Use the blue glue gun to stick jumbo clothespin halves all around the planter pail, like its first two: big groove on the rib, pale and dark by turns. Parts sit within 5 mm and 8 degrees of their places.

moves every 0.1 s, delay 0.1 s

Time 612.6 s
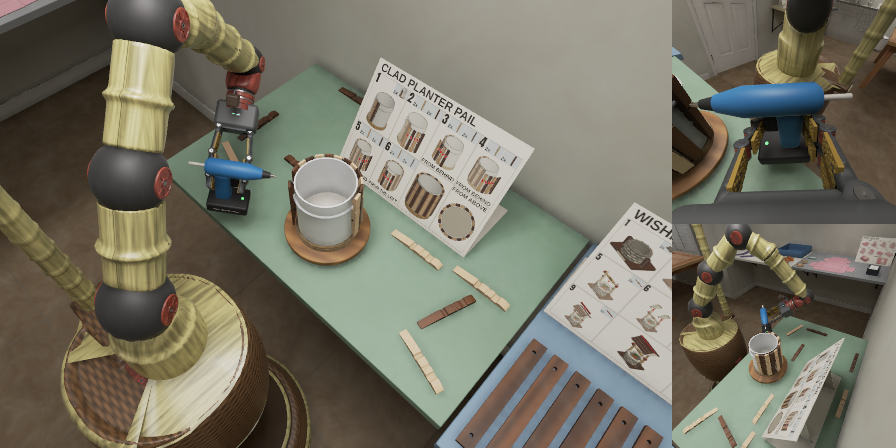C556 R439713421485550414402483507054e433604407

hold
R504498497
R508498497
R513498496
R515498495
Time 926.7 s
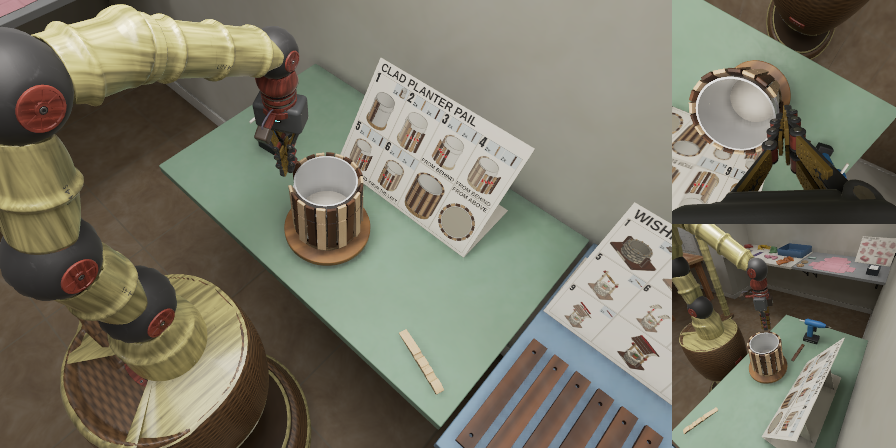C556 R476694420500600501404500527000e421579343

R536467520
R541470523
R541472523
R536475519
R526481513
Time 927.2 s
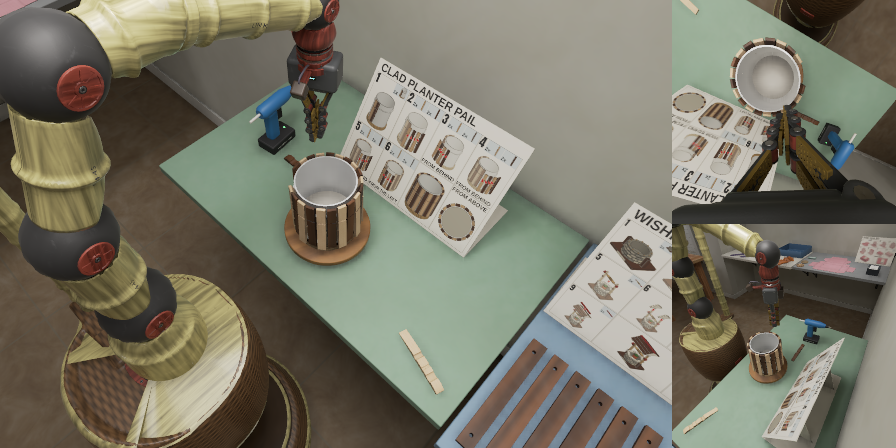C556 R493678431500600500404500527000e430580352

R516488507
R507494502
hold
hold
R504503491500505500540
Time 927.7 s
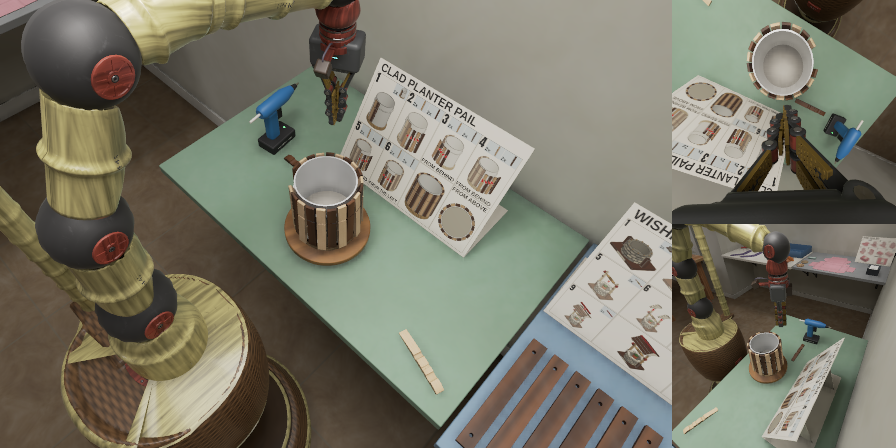C556 R501672435500600500404500527000e434581357

R508508481500511500500
R515515465500519500500
R520520453500526500500
R524525445500531500500
R525527442500533500500
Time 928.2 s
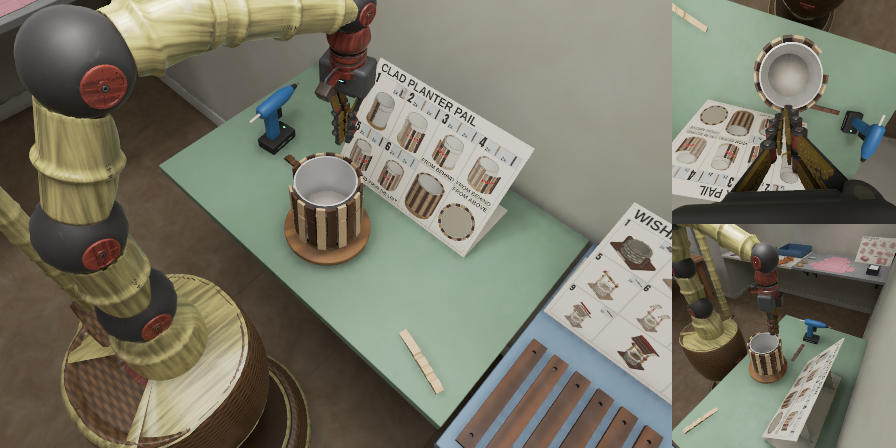C556 R506677425500600500411500545002e434581352

R525527442500534499500
R525527442499534499500
R525527442499534499500
R526528441499534500500
R526527441499534499500
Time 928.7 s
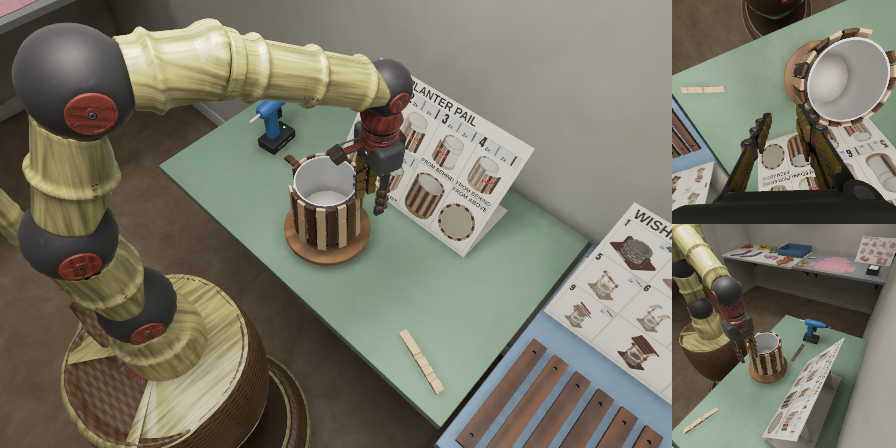C556 R520694393499600501458499591040e436581347

R525528442498534499500e522504495
R525527442498533499500e525505494
R525527442499533500500e528507493
R525528442499534499500e530510490
R525527442499534499500e531511489
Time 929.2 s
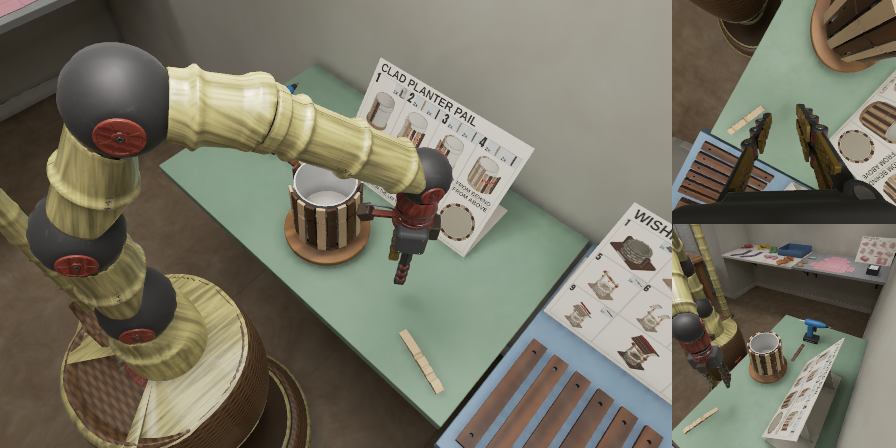C556 R534709363499600501517499598040e448584342

R525527443498534499500e533513487
R524528443498534500500e535516484
R525528444498533499500e535518482
R523528446499531499500e534519480
R519528455499526499500e531518482
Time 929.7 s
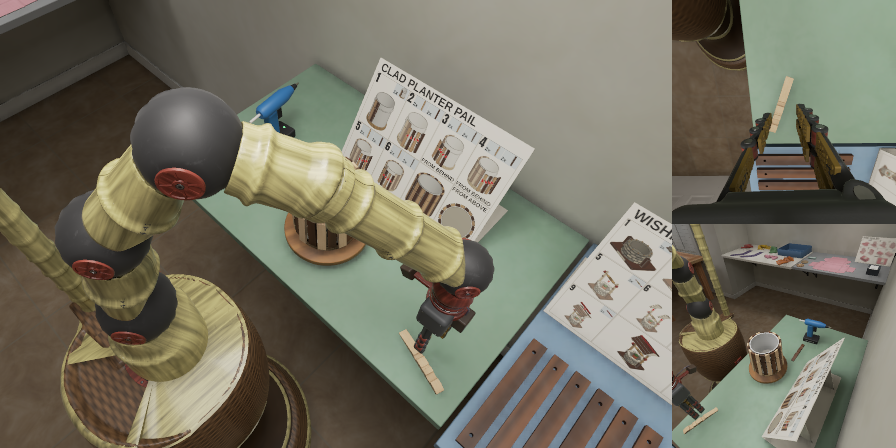C556 R547724333499600501571500570040e465591334

R513528467499519499500e527518486
R507522483498511499500e520514493
R502514494e512509498
R500506500e506504500
Re504503500
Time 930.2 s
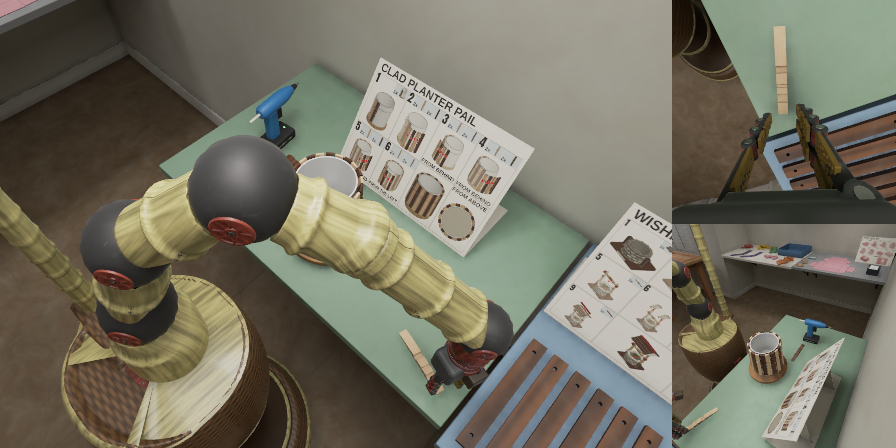C556 R554737318499600501589500546040e476598328

hold
hold
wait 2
R498498501
hold
hold
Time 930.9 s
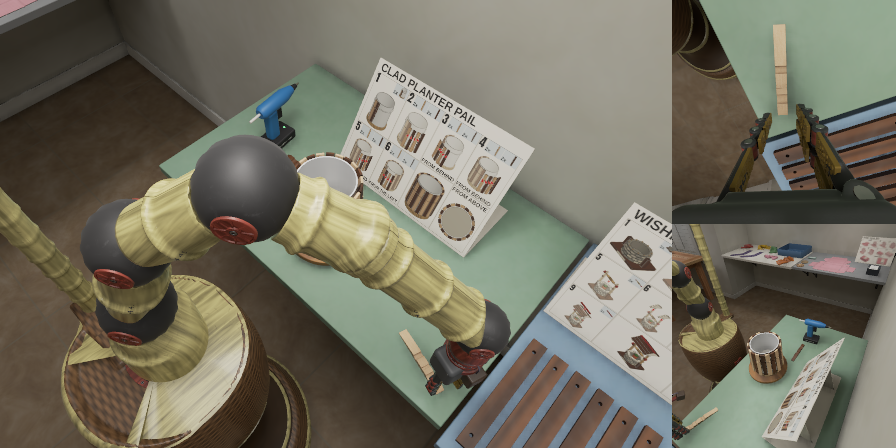C556 R553738318500600500589500546040e476598328

hold
R499503500500500500490
R498508499
R498514499
R498516498
R498513499
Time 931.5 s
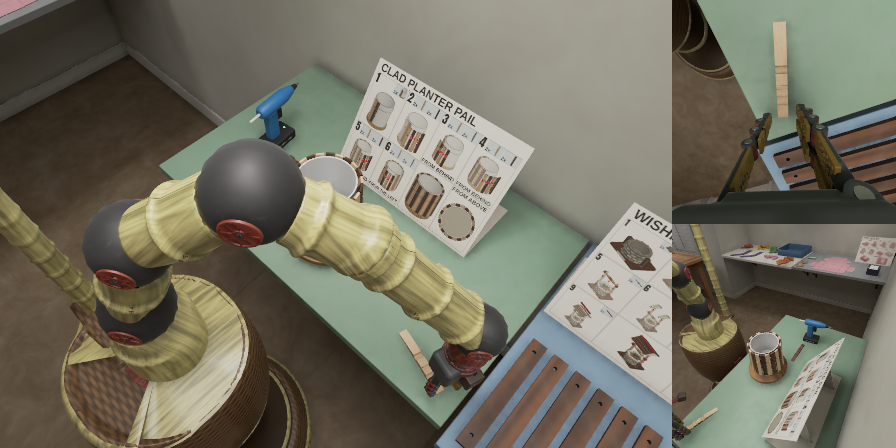C556 R553741318500600500589500546040e478600328

R499507500
R499502500
R498500500
hold
R499498500500500500487
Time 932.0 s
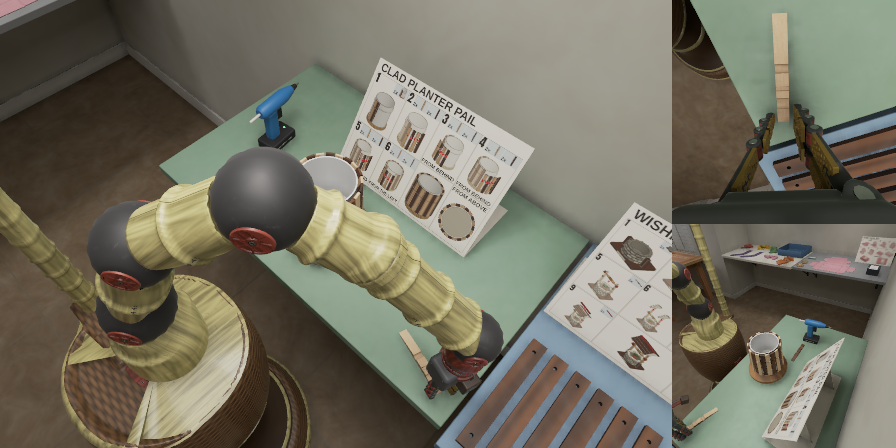C556 R553746318500600500589500546030e480602327

R499498500
hold
hold
hold
hold
hold
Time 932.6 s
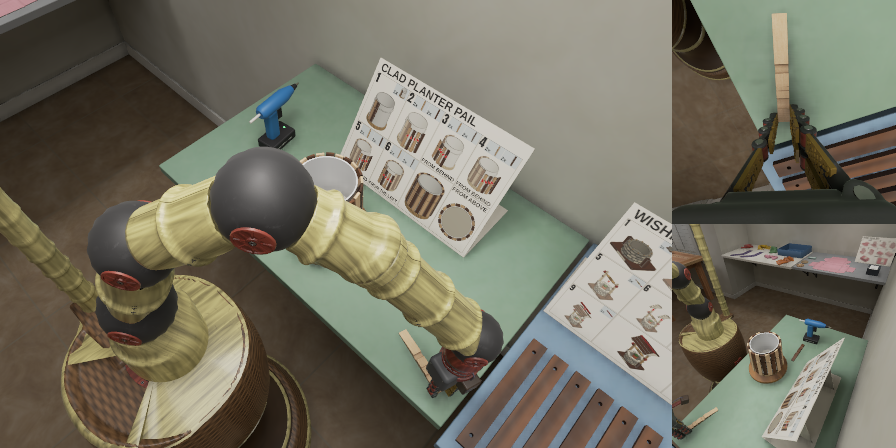C556 R553746318499600500589500546019e480602327

hold
R499492500
R498484501500499499500
R493472507499496499500
R486463515498492499500
R479458527497486497500
R471459536496480497500
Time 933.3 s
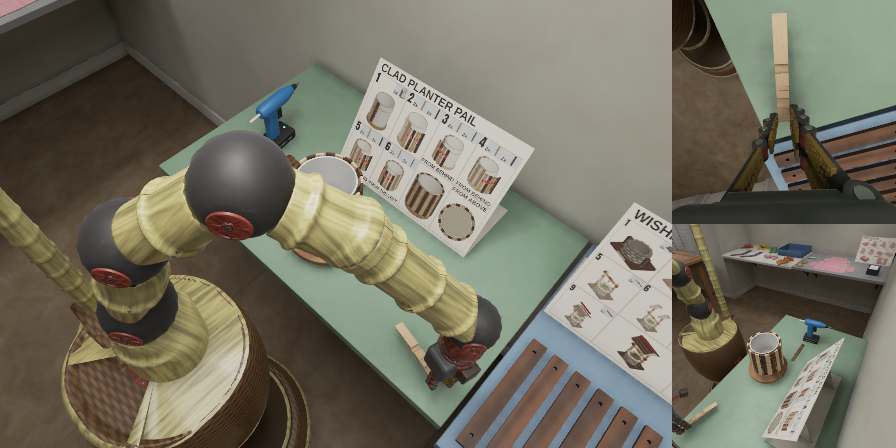C556 R551736321501600499586500551019e473596330

R466460541495477497500
R466460542496477496500
R466460542496477496500
R466460542497476496500
R466460543497476495500
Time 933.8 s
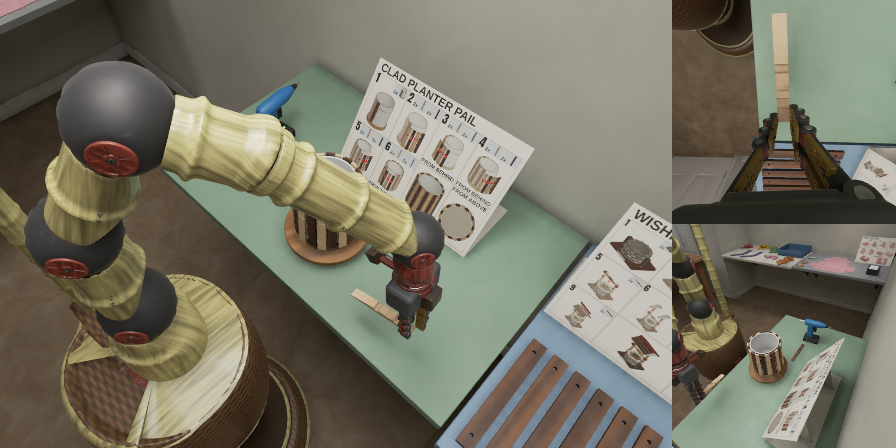C556 R536718339510599493563499578019e444584338

R466460544498476495500
R466460544499476495500
R466460544499476495500
R466460543500476495500
R466460543500476495500
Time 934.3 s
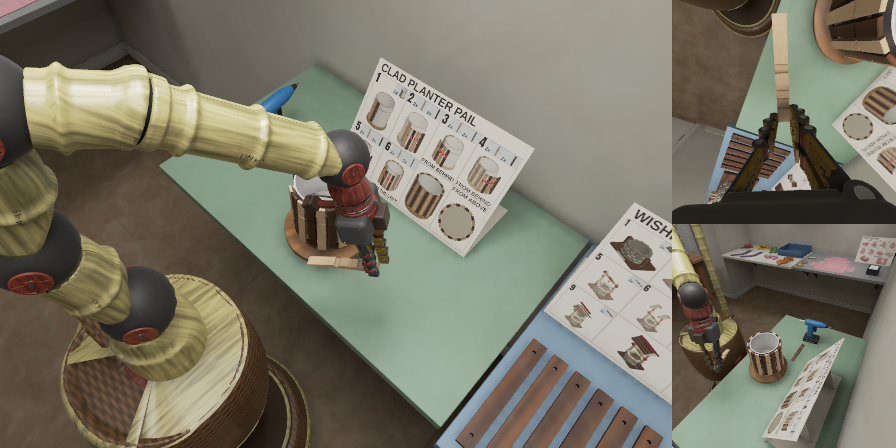C556 R519698362523597494525500597019e414579335

R467459544501476494500
R467460544502476495500
R467460544502476495500
R467462544503476495500
R466469545504475495500
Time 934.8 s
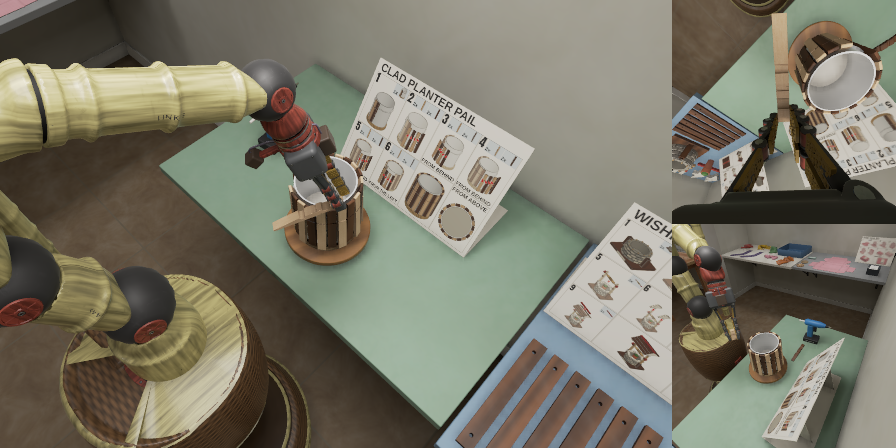C556 R501677385535593506482501598019e396581320

R465480546504474495500
R464496549504473495500
R463510550505473495500
R461519551506472496500
R460522551507472496500
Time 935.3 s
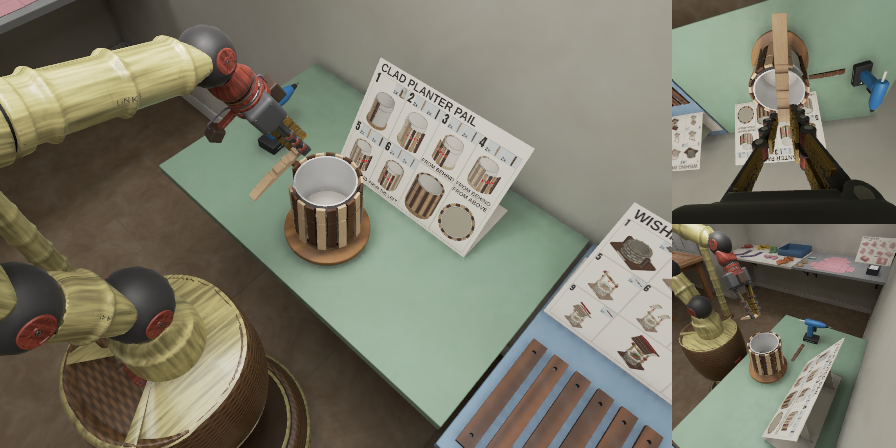C556 R481669412538588529437502578019e398583308

R459522551508472497500
R459522550508472497500
R459521550508471498500
R460522549508472499500
R464519545508475499500
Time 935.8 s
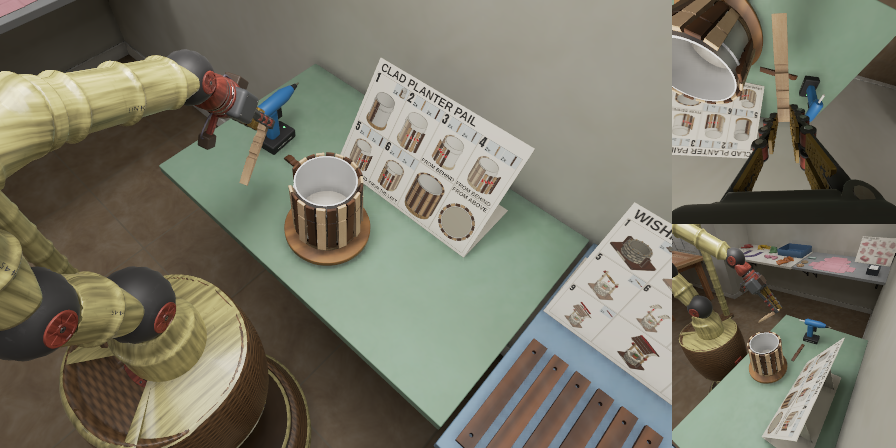C556 R460681439523581554408501539019e407582314

R467517540507477499500
R467515538507478500500
R466516540508477501500
R464517544508475502500
R462519547509473502500
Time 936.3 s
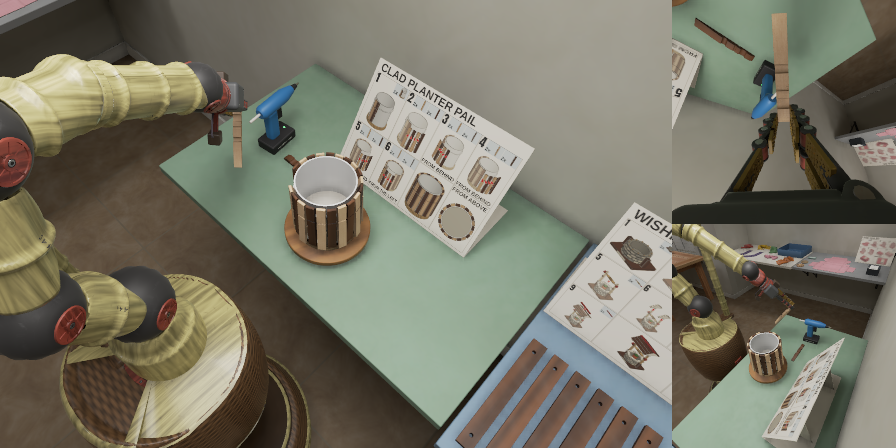C556 R442691461499574567400501498019e414586330

R462521546511473503500
R468523537516478506500
R477523526522483509500
R488521512528490513500
R496520502532496515500e512550521
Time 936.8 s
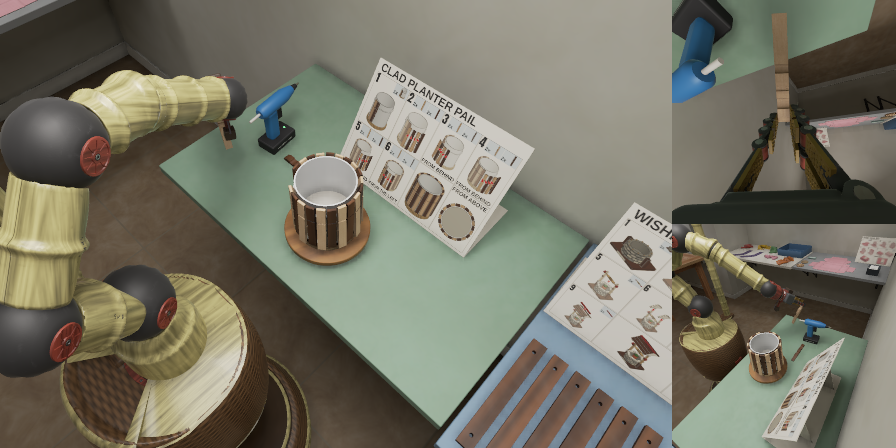C556 R424704483465557575409499458019e420607348

R502518497530500514500
R505515498523502511500
R504508498515501507500
Re510505519
R502499498503501501500
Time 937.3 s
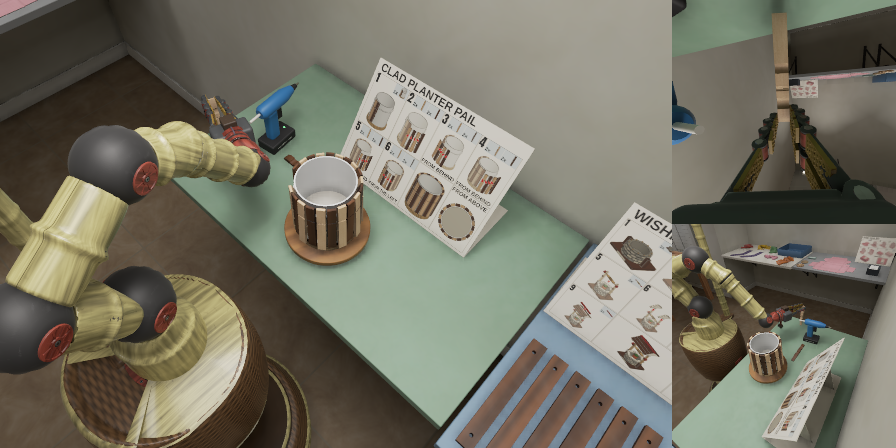C556 R424712483455513588411500455019e426625358

hold
hold
hold
hold
hold
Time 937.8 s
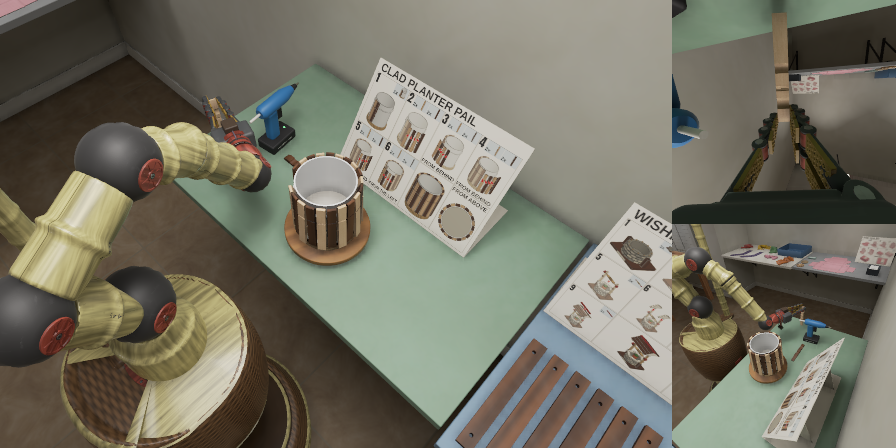C556 R424712483456510589411500455019e427626359

R501499498
hold
hold
hold
R500502497
R501506495
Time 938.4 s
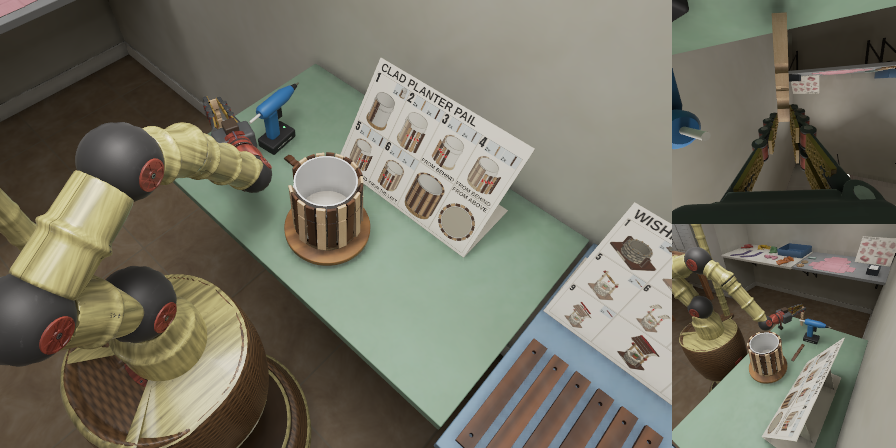C556 R424713483456510589411500455019e427626359

R504509491499500500500
R506507488498500499500
R509505482497500498500
R510505477494499497500
R513509473490500495500
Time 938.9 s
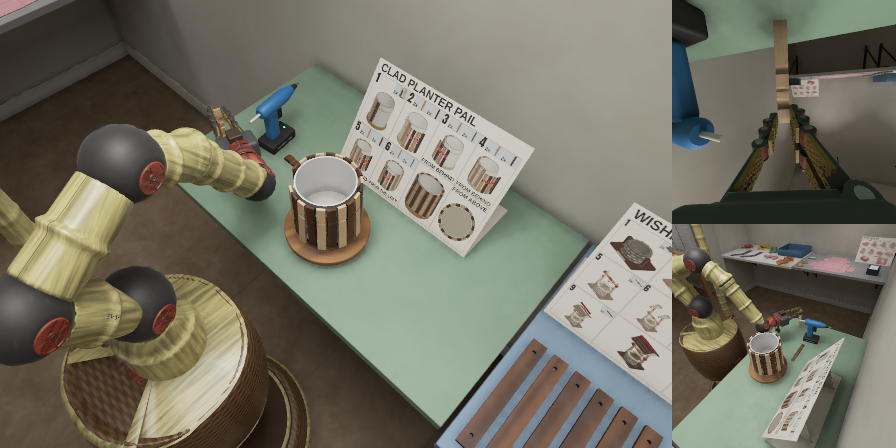C556 R427717477456514589411500455019e428626359

R514512472487500493500
R513516472484500492500
R512518474483500492500
R510519479483500492500
R508518483483499491500
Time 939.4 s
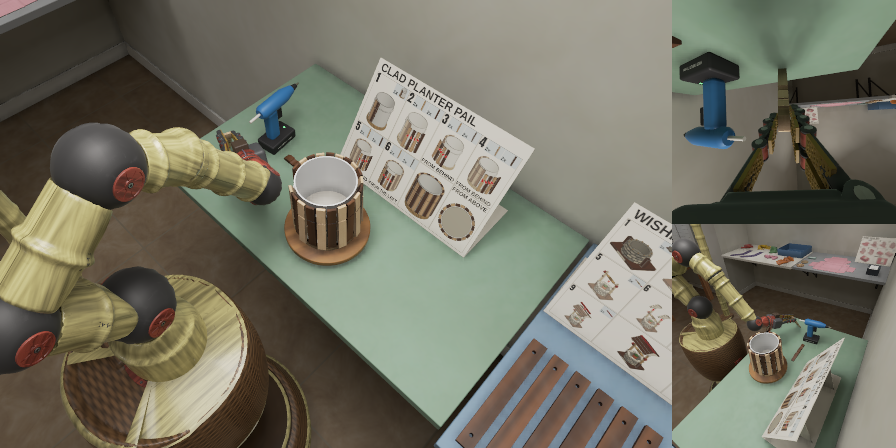C556 R434724463459540582411500455019e426617351

R506517487483499491500
R505516489483500491500
R504516491483500491500
R503514492483500491500
R503513494483500491500
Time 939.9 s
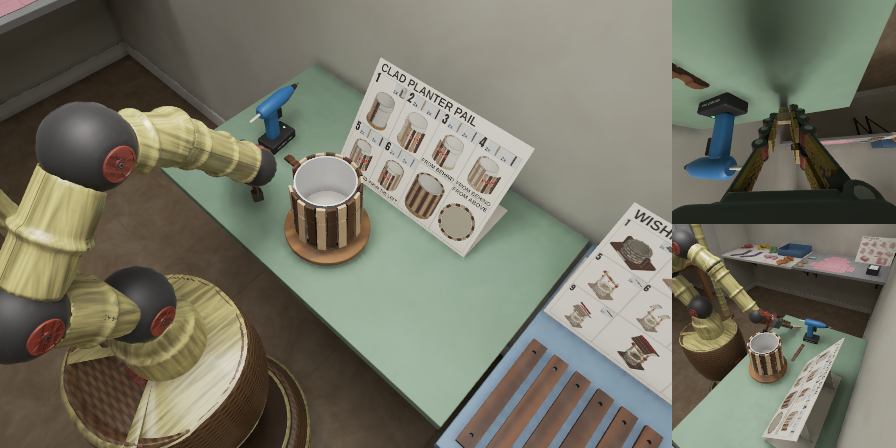C556 R437734458467568565411500455019e425610351

R502512496483500492500
R501512497483500492500
R501510498483500491500
R500508499484500491500
R499507500484500492500
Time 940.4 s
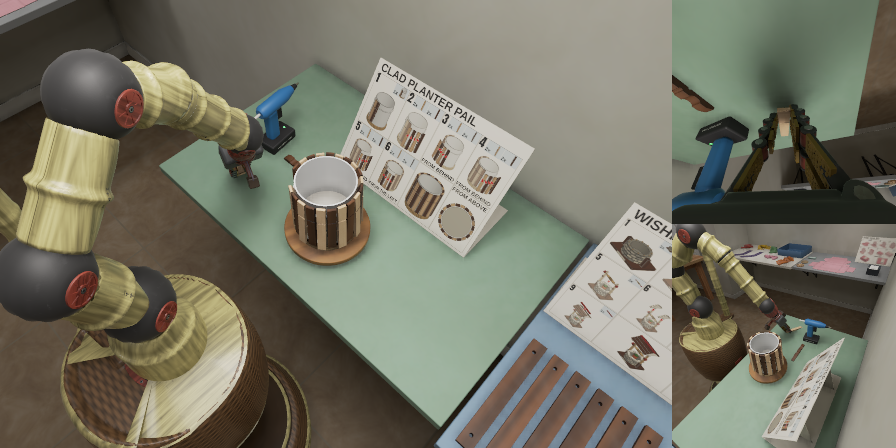C556 R438740457479588542411500455019e428600363

R499507500483500492500
R499506500484500492500
R499505500486500492500
R500503500489500494513
R500501499493500496500
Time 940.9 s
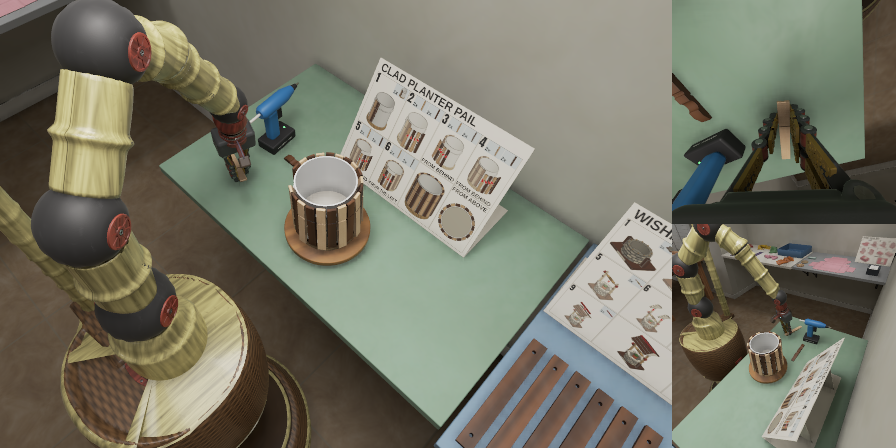C556 R437744457491598518411500455019e428595380

hold
hold
hold
hold
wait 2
R501491498
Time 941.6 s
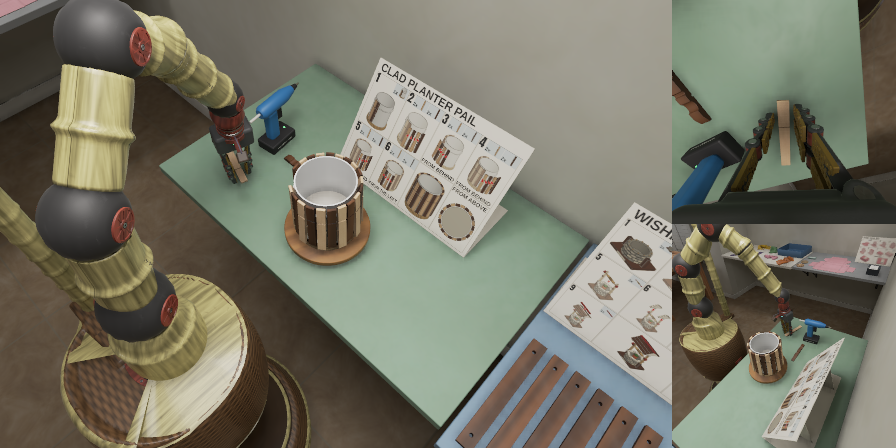C556 R437745457494599512411500455032e427595383

R500483497499500500540
R492474495494497497540
R484469496487494492540
R479470506476490485540
R480474518469487480540
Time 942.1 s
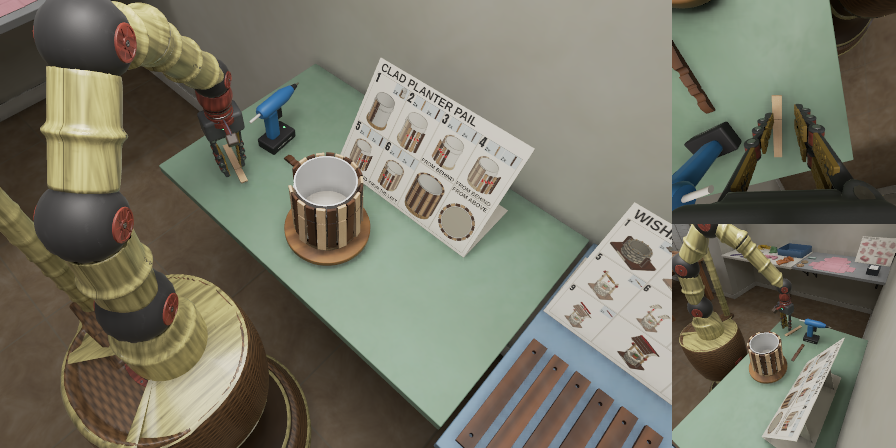C556 R433734456501600500414500450037e423592380

R489479530469487478540
R499482535473488479500
R505484537476489480500
R510485539479490480500
R515487543482491481500
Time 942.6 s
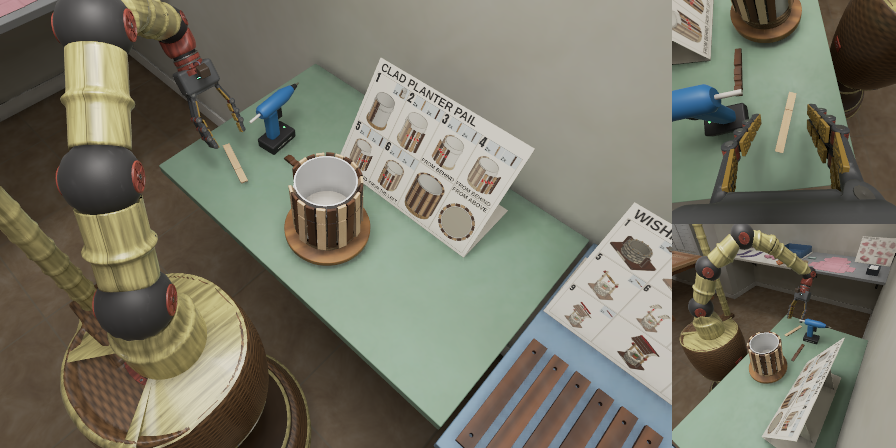C556 R430724473539581457427499432079e411609411

R520488546484491482500
R525489548486492484500
R525491544489493486500
R519493532493495489500
R512495518496496492500
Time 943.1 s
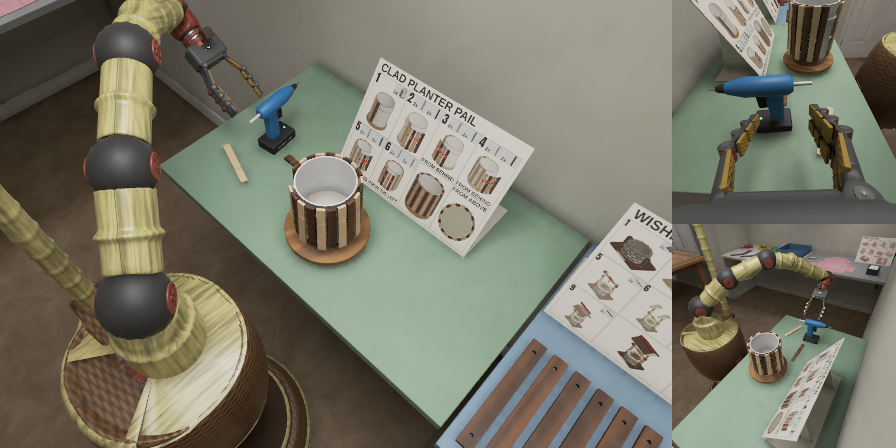C556 R441719497564555446436499423080e407639435

R506496507
hold
hold
hold
R503502496
